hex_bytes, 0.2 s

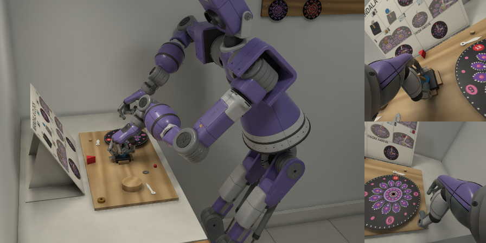R -191 861 1961, -3 98 -21, -99 0 15, 35, tips 16 13 111, 15 81 112, 6 44 74, -10 40 66. L -202 894 1694, 0 100 0, 90 0 43, 13, tips 17 -28 107, 18 -65 108, 6 -45 62, -10 -43 56. Base. Camera 921, 1 40 92, 100 -3 0

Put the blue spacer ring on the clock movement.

800800800800800800A4C8008008008008008008008008008008008008008007EF800800800D647FF8198008017E27FA800800800800800800800800800
